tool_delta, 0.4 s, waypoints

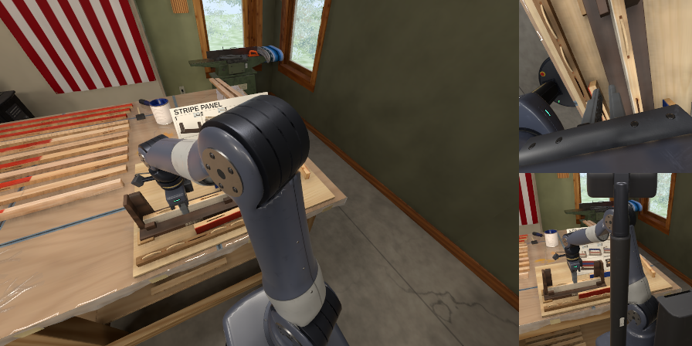R -237 511 363, 0 100 1, -41 -1 91, 14. Base. Camera 628, 0 70 71, 100 0 0

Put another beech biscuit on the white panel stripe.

R425436529500500500500 B500500500
